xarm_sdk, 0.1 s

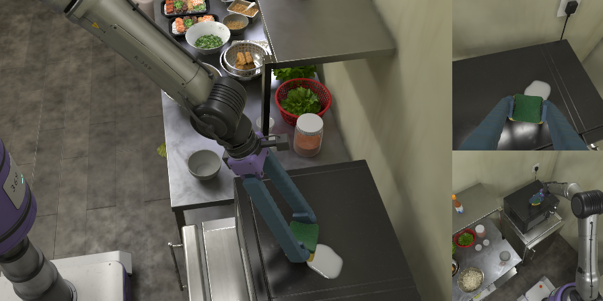R 865 -363 392, 39 -16 -91, -39 -92 0, 68. Camera 653 -907 1402, 6 63 -78, 99 -14 -4
arm.set_servo_cartesian([864.7, -362.6, 392.4, -179.8, -25.1, -22.9])
arm.set_gripper_position(303)

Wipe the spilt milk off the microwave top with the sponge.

arm.set_servo_cartesian([866.2, -368.1, 373.5, -180.2, -26.0, -23.3])
arm.set_gripper_position(299)
